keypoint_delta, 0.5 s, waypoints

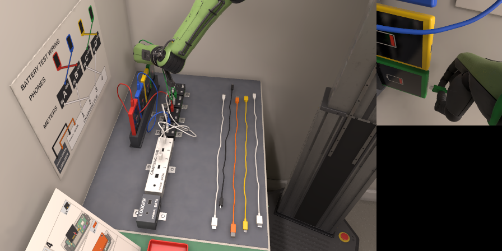R -145 647 977, 6 42 91, -100 -2 8, 0, tips 14 38 105, 19 54 108, 7 46 62, -10 43 55. Base. Camera 824, 0 73 69, 100 0 0

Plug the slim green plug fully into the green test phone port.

R503469500493486507493482507t504509496i501491495m500500500r500500501 B500500500
